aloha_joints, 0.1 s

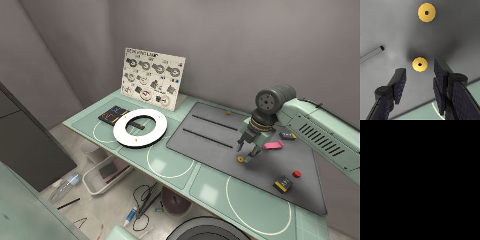R joints 68 98 -76 123 104 -97 -95, 613 -36 70, 0 0 -100, -47 -88 0, 36. Torso joints 586. Base. Head 28 43. Camera 229 39 520, 64 35 -68, 47 -88 0
[1.186, 1.707, -1.324, 2.148, 1.824, -1.700, -1.651, 0.30, 0.586, 0.000, 0.000, 0.000, 0.495, 0.750]

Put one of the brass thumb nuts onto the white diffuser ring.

[1.181, 1.693, -1.329, 2.148, 1.810, -1.704, -1.718, 0.30, 0.585, 0.000, 0.000, 0.000, 0.495, 0.750]
